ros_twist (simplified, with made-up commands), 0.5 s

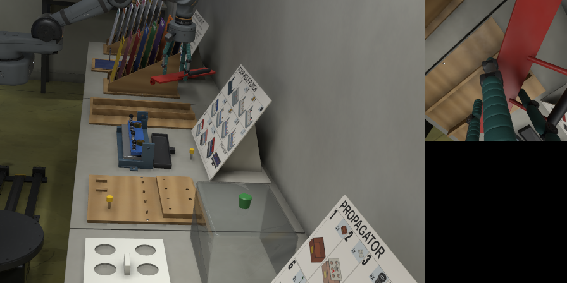R 697 19 152, 0 9 -100, 100 6 0, 81. Base. Camera 386 -2219 742, 20 91 -35, 98 -17 12

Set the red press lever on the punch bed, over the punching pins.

twist: {linear: {x: -0.047, y: -0.123, z: -0.006}, angular: {x: -0.01, y: 0.03, z: -0.71}}
gripper: {position: 0.072}
cmd_vel: {linear: {x: 0.000, y: 0.000}, angular: {z: 0.000}}
